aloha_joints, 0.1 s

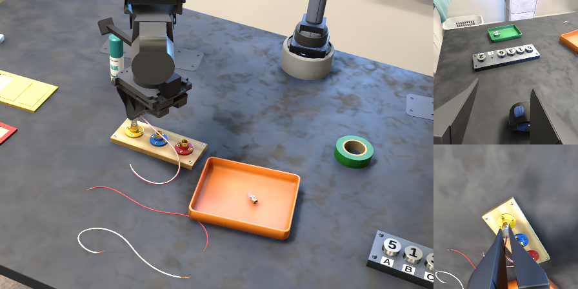R joints 19 5 116 59 91 -41, 311 -246 52, 2 -1 -100, -87 49 -3, 10. L joints -54 -28 164 20 27 105, 297 334 105, 83 -37 -42, -48 -86 -19, 75. Camera 1079 53 705, -74 -15 -66, -25 97 6
[-0.940, -0.492, 2.856, 0.355, 0.478, 1.830, 1.00, 0.337, 0.080, 2.020, 1.022, 1.587, -0.720, 0.13]

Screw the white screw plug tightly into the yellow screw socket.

[-0.940, -0.492, 2.856, 0.355, 0.478, 1.830, 1.00, 0.284, 0.117, 1.978, 1.029, 1.588, -0.337, 0.09]
